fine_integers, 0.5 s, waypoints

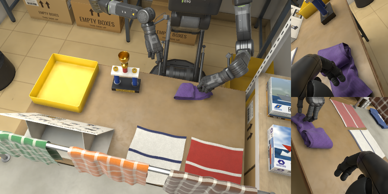R 385 -172 143, 0 0 -100, 86 51 0, 41, tips 15 19 124, 24 75 126, 6 75 126, -10 40 66, -21 39 60. L 478 113 41, 0 -1 -100, -15 99 -1, 29, tips 15 -25 124, 23 -69 126, 6 -69 125, -10 -40 66, -22 -39 60. Base. Camera 1293 -111 1173, -53 -7 -84, -14 99 1
38483,-17155,14263,15571,27267,1,4094,1482,1883,12448,2370,7469,12559,623,7484,12553,-965,4012,6584,-2139,3878,5953,47778,11289,4066,-2314,31322,-233,2931,1502,-2482,12426,2328,-6918,12557,634,-6907,12523,-1012,-4043,6616,-2155,-3923,6000,0,0,0

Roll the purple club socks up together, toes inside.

38487,-17152,14261,15572,27267,0,4075,1500,1947,12444,2367,7396,12556,620,7410,12548,-969,4004,6532,-2119,3875,5960,48095,11566,1867,-2317,31327,-223,2979,1511,-2410,12422,2325,-6924,12556,633,-6869,12496,-1016,-4060,6610,-2079,-3886,5968,0,0,2
